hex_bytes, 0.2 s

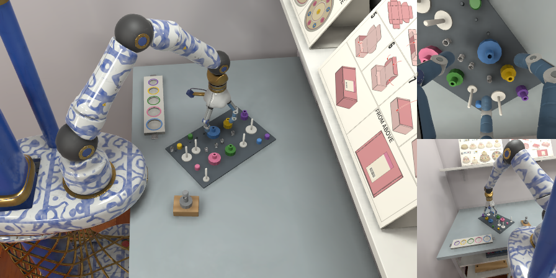R 30 1126 1059, -1 100 0, 56 0 83, 89, tips 0 -56 147, 44 25 147, -44 25 147. Base. Camera 1220, 0 76 65, 100 0 0

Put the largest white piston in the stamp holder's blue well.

6FF8F67FB7FC7F078980780083E8007B77D480084E7CE800800800800
